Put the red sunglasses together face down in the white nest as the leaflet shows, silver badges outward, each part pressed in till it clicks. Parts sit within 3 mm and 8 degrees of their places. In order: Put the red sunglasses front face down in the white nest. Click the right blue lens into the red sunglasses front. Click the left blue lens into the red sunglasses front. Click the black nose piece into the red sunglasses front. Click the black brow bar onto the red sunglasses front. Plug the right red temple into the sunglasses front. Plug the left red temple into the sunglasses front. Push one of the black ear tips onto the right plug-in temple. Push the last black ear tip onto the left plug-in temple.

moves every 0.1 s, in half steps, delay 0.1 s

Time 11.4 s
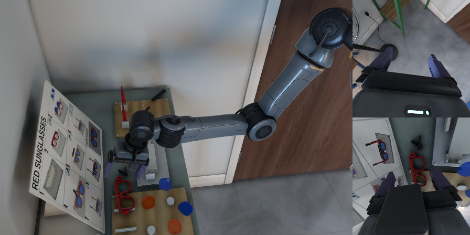C546 R465735408473596488594529519094e567693433 L601721320465585539578503563094e695632293

R501546494496494460500
R503544495497494464500
R504536497498496474500
R504528497498498486500
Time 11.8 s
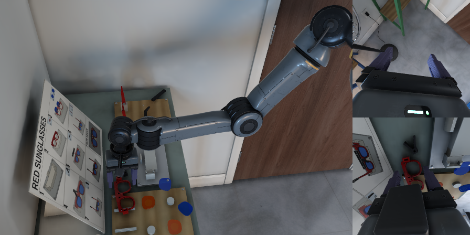C546 R466745407499599486597504522064e555683429 L601721320465585539578503563094e695633293

R504522497499500494500
R502514500
hold
hold
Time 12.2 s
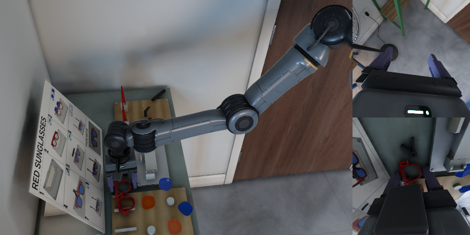C546 R466748406502599485597501522064e553682429 L601721320465585539578503563094e695633293

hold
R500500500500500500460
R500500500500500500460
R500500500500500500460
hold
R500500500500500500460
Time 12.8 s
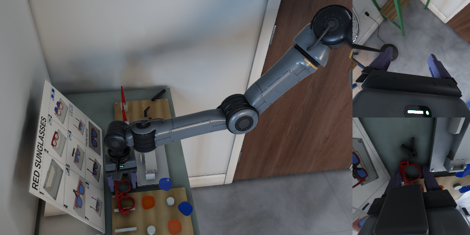C546 R466748406502599485597501522053e553682429 L601721320465585539578503563094e695633293

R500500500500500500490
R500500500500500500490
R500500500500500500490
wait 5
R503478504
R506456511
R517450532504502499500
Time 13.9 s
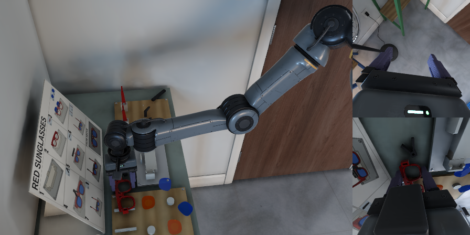C546 R466744407502599485597502522053e555683430 L601721320465585539578503563094e695633293

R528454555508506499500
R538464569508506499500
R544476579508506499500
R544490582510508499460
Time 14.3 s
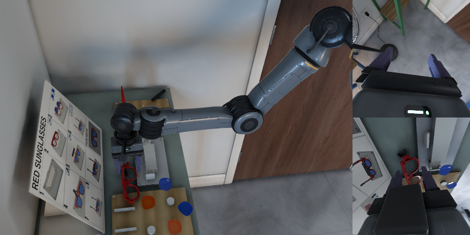C546 R472736417501599489598501519050e560689436 L601721320465585539578503563094e695633293

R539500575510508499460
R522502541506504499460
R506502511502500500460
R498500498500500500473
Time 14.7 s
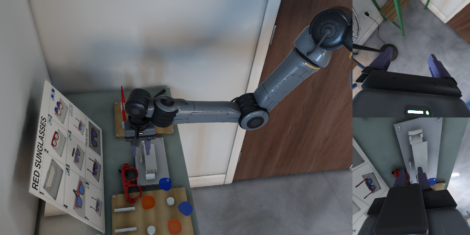C546 R480734432501600495599500515020e567695445 L601721320465585539578503563094e695633293

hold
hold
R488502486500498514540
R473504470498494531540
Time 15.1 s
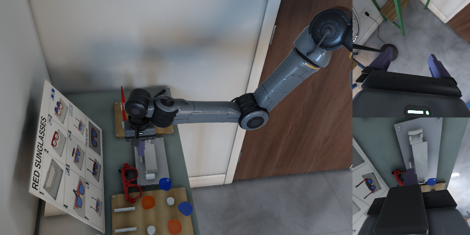C546 R479734432501600495599500514000e567695445 L601721320465585539578503563094e695633293

R468504460498494539540
R466502458498494543540
R471500466499494535540
R480502477499496522540
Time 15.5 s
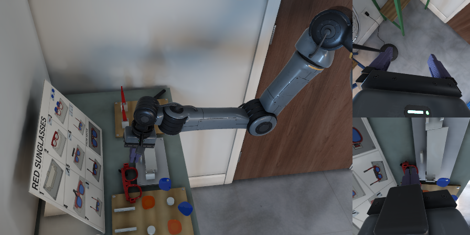C546 R473735424474596493595527519012e574698441 L601721320465585539578503563094e695633293

R488500490500498512537
hold
hold
hold
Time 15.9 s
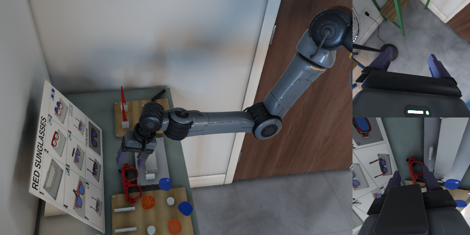C546 R470735421464593492591537520063e577699440 L601721320465585539578503563094e695633293

hold
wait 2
R501514494504500483500
R503530490509500466500
R498534488512502460500
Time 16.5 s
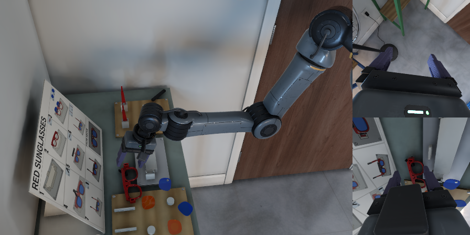C546 R471738420472596494594528521063e571696440 L601721320465585539578503563094e695633293

R503536490510502460500
R505534493506500473500
R504528497504500487500
R502516500
